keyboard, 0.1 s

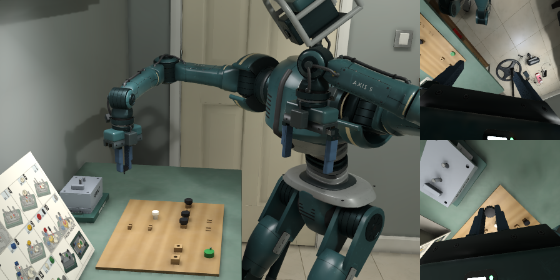R -242 533 1421, 1 100 1, 63 -1 78, 22. L 219 357 1026, 0 100 0, 60 0 -80, 110. Base. Camera 671, 1 30 95, 100 -3 0

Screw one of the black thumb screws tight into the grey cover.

R> a22 r1 w5 e1 x22
